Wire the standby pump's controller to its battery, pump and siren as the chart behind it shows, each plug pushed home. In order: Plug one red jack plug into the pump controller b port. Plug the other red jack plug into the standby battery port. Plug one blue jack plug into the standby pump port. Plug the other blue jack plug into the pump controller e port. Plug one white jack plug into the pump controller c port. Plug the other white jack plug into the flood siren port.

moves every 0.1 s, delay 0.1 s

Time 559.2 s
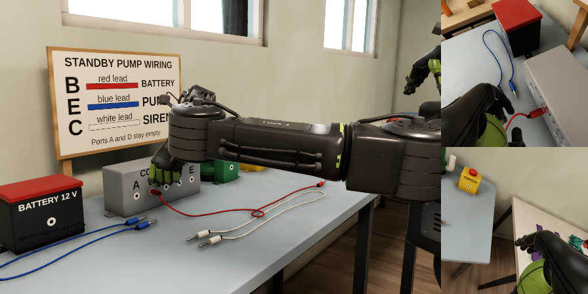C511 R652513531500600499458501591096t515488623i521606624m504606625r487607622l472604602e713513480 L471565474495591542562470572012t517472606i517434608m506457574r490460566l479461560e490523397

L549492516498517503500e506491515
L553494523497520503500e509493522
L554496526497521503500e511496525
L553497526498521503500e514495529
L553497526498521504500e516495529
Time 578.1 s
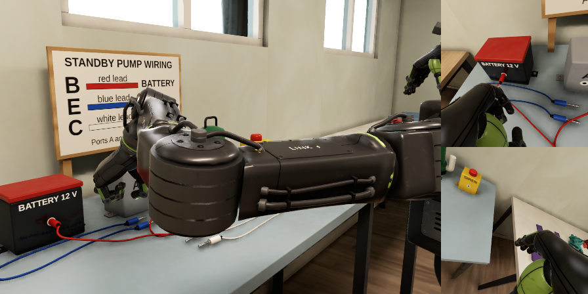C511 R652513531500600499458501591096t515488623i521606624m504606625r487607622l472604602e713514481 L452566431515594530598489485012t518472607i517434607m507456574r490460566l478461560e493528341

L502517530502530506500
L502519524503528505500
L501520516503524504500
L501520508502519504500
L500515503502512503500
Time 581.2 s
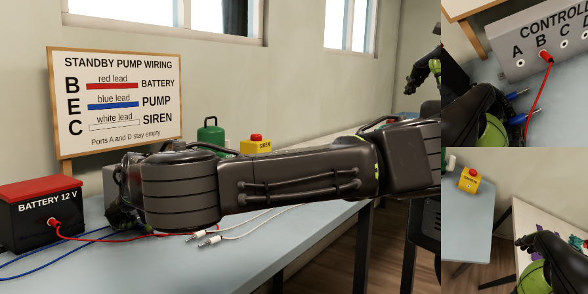C511 R653513531500600499458501591096t515488623i521606624m504606625r487607622l472604602e713514481 L452591450520595525577501436005t518469606i518442608m507456574r490460566l478461560e489533352

Lt500495498i501504498
Lt500495498i501506498m500500497r500500497l501500497
Lm500500497r500500497
Lt500496499m500500497r500500497l501499498
Lm500500497r500500497l500500498
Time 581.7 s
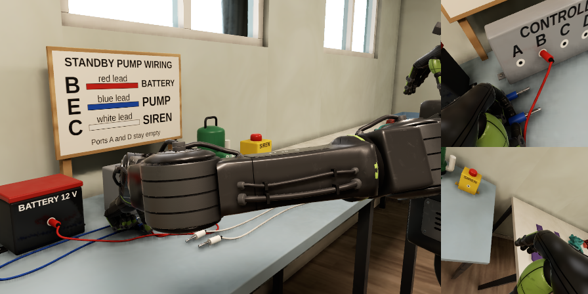C511 R653513531500600499458501591096t515488623i521606624m504606625r487607622l472604602e713514481 L452591450520595525577501436002t518466605i519442607m507456569r490460561l479461555e489533352

hold
Lm500500497r500499497l500500498
L500503498
L499502496m500500497l500499498
L497500493
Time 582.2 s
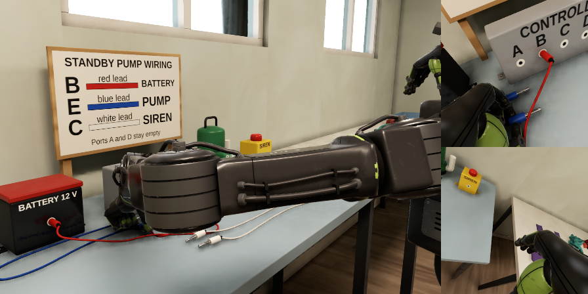C511 R653513531500600499458501591096t515488623i521606624m504606625r487607622l472604602e713514481 L452591450520595525577501436002t518466606i519442607m507456564r490459557l479460552e489533352

L494499490m500499498r500499499l500499499
L492497488
L490495488i501505497r499499499l500499499
L491491489t499499499i500503498r499498499
L493487490i500503499m500500502r500499501l500500501
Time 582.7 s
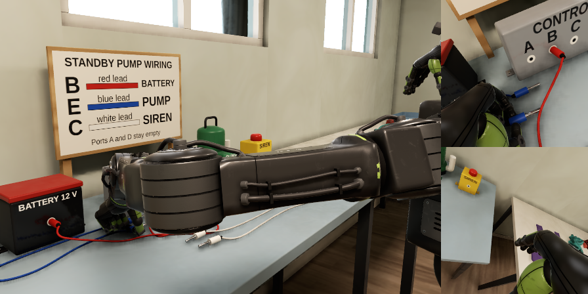C511 R652513531500600499458501591096t515488623i521606624m504606625r487607622l472604602e713514481 L447588443520595524577500436003t518466606i518442608m507455563r490457556l478459551e490532349

L501482493m500501503r500500502
L510479496r500501502l501501502
L523478500m500501502r500501502
L534479504
L541480506t500499499i501504498l500500501
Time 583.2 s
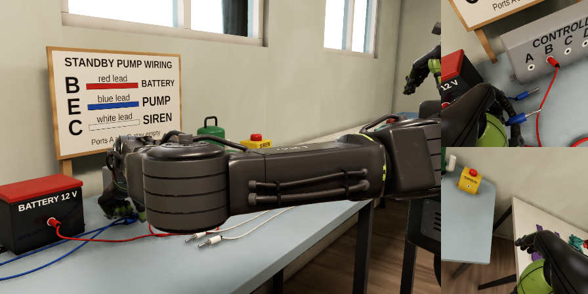C511 R652513531500600499458501591096t515488623i521606624m504606625r487607622l472604602e713514481 L456579443520595524577500436002t518466606i518442608m507456566r490459559l479460553e491529344

L544480507t500498499i501505497
L542482506m500499499r500499499l500499500
L540483506t501497498i501506497m500499498r500499498l500499498
L531486505t501496498
L521491503i501506497m500500498r500499498
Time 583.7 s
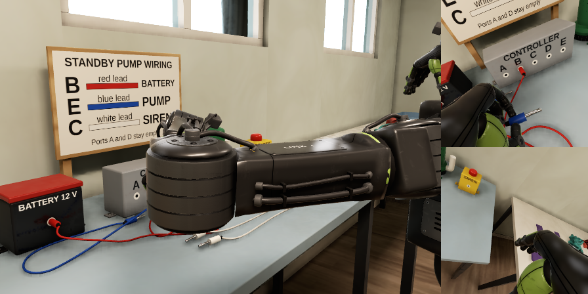C511 R652513531500600499458501591096t515488623i521606624m504606625r487607622l472604602e713514481 L477570446519595525577501437003t518466606i518442608m507455564r490458557l478459552e492528342

L511495502i501505497
Lt500498499i501503498
Lt500499500i501503499m500500501r500501501
Lt500499499m500500502l501500501
Lm500500503r500501502l501501502
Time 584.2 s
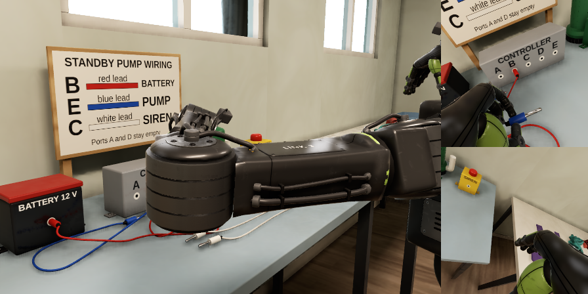C511 R652513531500600499458501591096t515488623i521606624m504606625r487607622l472604602e713514481 L480569447520595525577500436003t518467606i519442608m507455564r490458557l478459552e492528343

Li500503498
hold
L500500500
hold
hold
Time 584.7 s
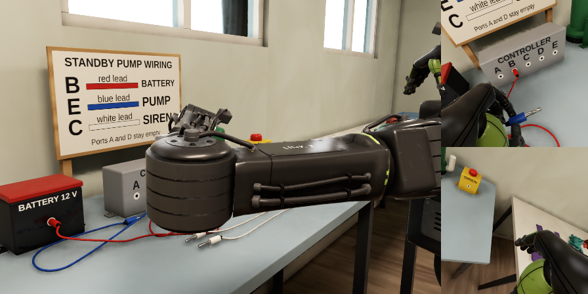C511 R652513531500600499458501591096t515488623i521606624m504606625r487607622l472604602e713514481 L480569447520595524577500436003t518467606i518442608m507455566r490458559l479460553e492528343

hold
B501498502
B505492509
B513483520
B521473533
B527464543
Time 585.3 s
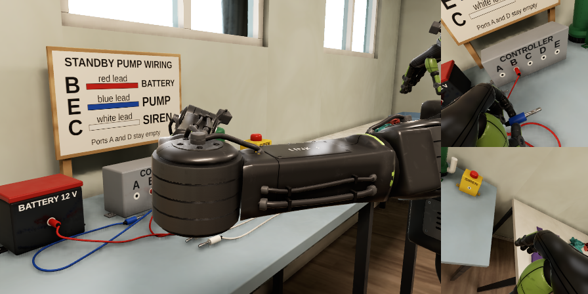C511 R649512536500600500454500589096t515488623i521606624m504606625r487607622l472604602e712514494 L480569445519595526580500440003t518466606i518442608m507455566r490458559l479460553e499528343

B532457550
B536453556
B538451560
B538451560
B537452558
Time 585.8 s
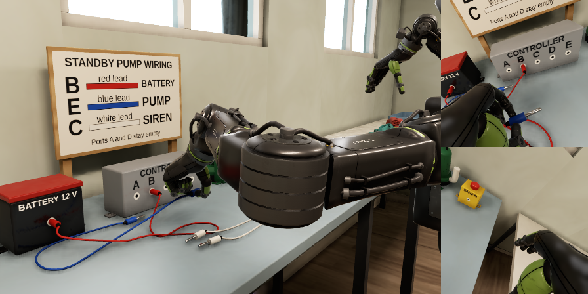C511 R631513569500600499437501578096t515488623i521606624m504606625r487607622l472604602e700514540 L484569445513595529590500457003t518466606i518442608m507455566r490458559l479460553e524528348

B534456553
B530462546
B524469537
B516478526
L500499496500500500500 B508489514
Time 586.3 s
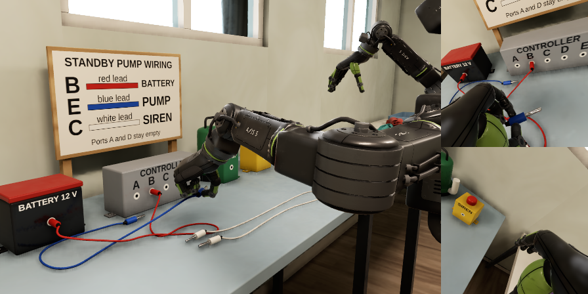C511 R610514593500600499424501565096t515488623i521606624m504606625r487607622l472604602e685514573 L487569446508595530597500474003t518466606i518442608m507455566r490458559l479460553e542528355

hold
hold
hold
hold
hold
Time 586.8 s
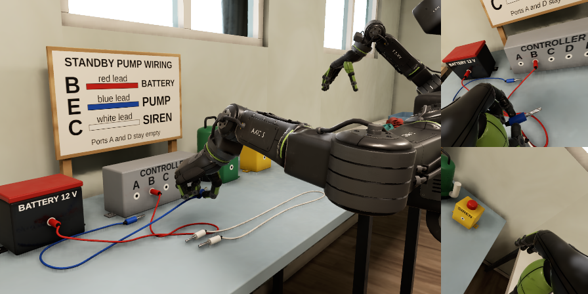C511 R608513593500600499423501564096t515488623i521606624m504606625r487607622l472604602e684514574 L487569444508595531597500475003t518466606i518442608m507455566r490458559l479460553e543528355

hold
hold
hold
hold
hold
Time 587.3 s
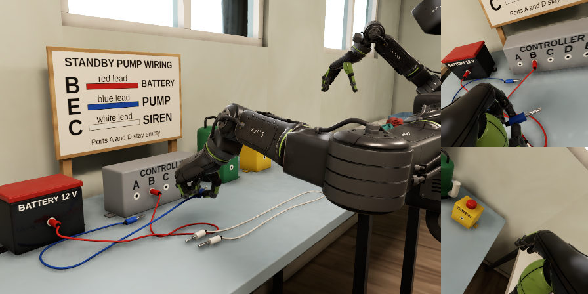C511 R608513594500600499423501564096t515488623i521606624m504606625r487607622l472604602e684514574 L487569444508595530597500475003t518466606i518442608m507455566r490458559l479460553e543528355

L503498505500498500500
L507498511500496499500
L512497520500493498500
L517495527500489497500
L522494535500486496500
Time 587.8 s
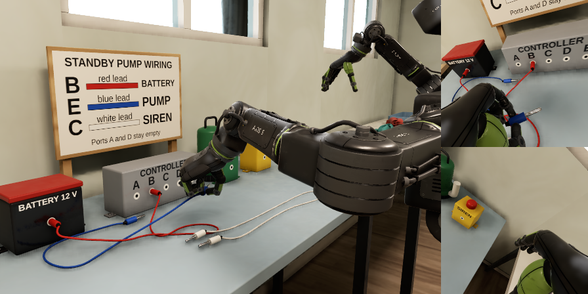C511 R608513594500600499423501564096t515488623i521606624m504606625r487607622l472604602e684514574 L492568452507595531599497486003t518466606i518442608m507455566r490458559l479460553e537531361

L524494540500485495500r500500501
L525494543500484495500t500498499i501504499r499500500
L526494542499484496500t500497498i501505498m500500499r500500499l500499499
L526495542499484496500m500500498r500499498e474504561
L526496542500484495500t500496498i501506497m500500497r500499498l500499498
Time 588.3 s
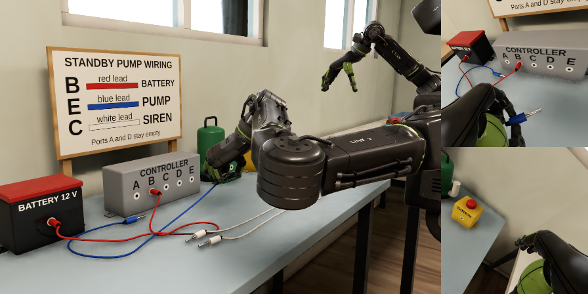C511 R608514594500600499423501564096t515488623i521606624m504606625r487607622l472604602e684514574 L505565476505594533598489516003t518466606i519442608m507455565r490458558l478459553e521536390

L526498541501484495500t500495498r500499498e487497563
L525501540501484496500e492486558
Re501501500 L525506540502484496500e497480555
Re499500500 L526509540502484496500e501479553
L525508540502484496500e506476553
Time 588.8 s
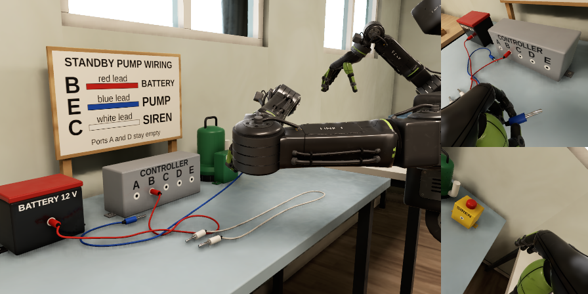C511 R608514594500600499423501564096t515488623i521606624m504606625r487607622l472604602e684514574 L519567499502593537588480544002t518466606i519442608m507455563r490457556l478458551e517529422

L525509539503484496500e510476550
L524510539503484496500e514485550
L523510539503484496500e517498550
L519511536503485496500e517508543
L514513531503487496500e517511537
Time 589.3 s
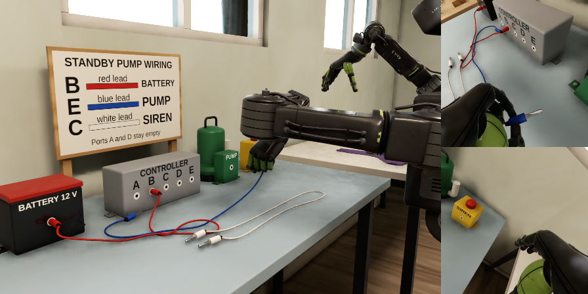C511 R608514594500600499423501564096t515488623i521606624m504606625r487607622l472604602e684514574 L530573519497591540571473565002t518466606i519442608m507455563r490457556l478458551e525524449

L507513524502491498500e514509527
L501512517502494499500e510506517
L497509509t501496498i501505497m500499499e505504508
L496505503t501498499i500503498e502506504
L498500501t501499499i500502499m500500502r500500501l501500501e501502502
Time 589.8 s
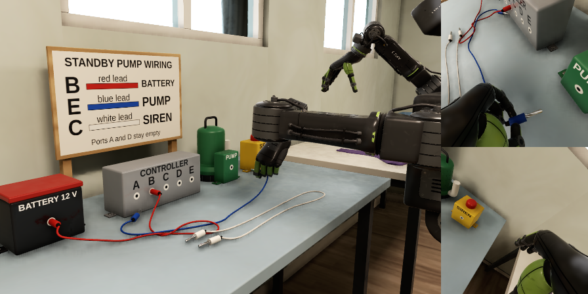C511 R608514594500600499423501564096t515488623i521606624m504606625r487607622l472604602e684514574 L532579530495591542561469573003t518466606i519442608m507455563r490457556l478458551e529527457

Lm500501503r500501502l501501502
Lm500501503
hold
hold
hold
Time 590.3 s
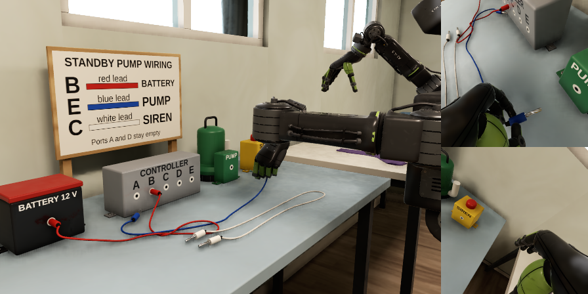C511 R608514594500600499423501564096t515488623i521606624m504606625r487607622l472604602e684514574 L532580530495590542561469573003t518466606i518442608m507456566r490458558l479459553e529527457

L499499498
L499498497
hold
hold
hold
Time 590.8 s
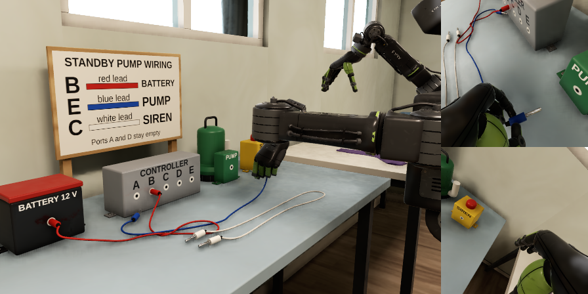C511 R608514594500600499423501564096t515488623i521606624m504606625r487607622l472604602e684514574 L531579530495590542561469573003t519466606i518442608m507456566r490458558l479459553e529527457

L495499503
L490499507
L486500510
L484499511
L483499511
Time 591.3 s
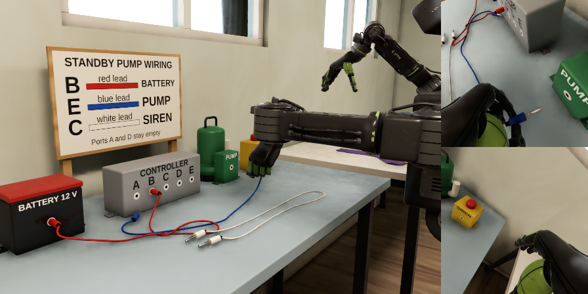C511 R608514594500600499423501564096t515488623i521606624m504606625r487607622l472604602e684514574 L525580534495591542561469573003t518466606i518442608m507456566r490458558l479459553e530527459

L485498511
L488499508
L491499506
L493499505
L493498504
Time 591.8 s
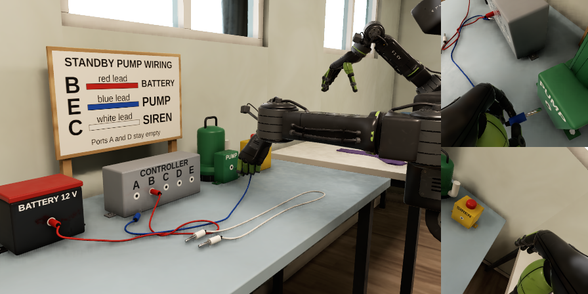C511 R608514594500600499423501564096t515488623i521606624m504606625r487607622l472604602e684514574 L519580539495591542561469573003t519466606i518442608m507456566r490458558l479459553e533528462

L494499504
L495499503
L496499502
L496498502
hold
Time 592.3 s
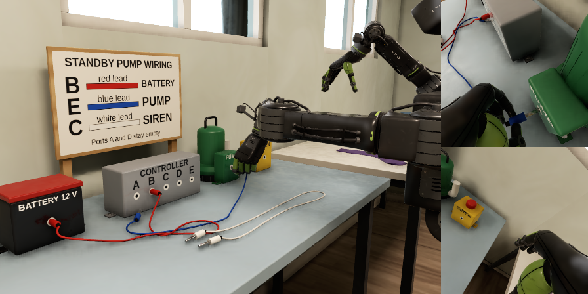C511 R608514594500600499423501564096t515488623i521606624m504606625r487607622l472604602e684514574 L516580542495590542561469573003t518466606i518442608m507456566r490458558l479459553e534528464

hold
hold
L500499499t499497498i501506497m500500501r500500501l500500501
L499499500t500494497i502508495m500500499r499500500l500499500
L498499501r499499498l500499499
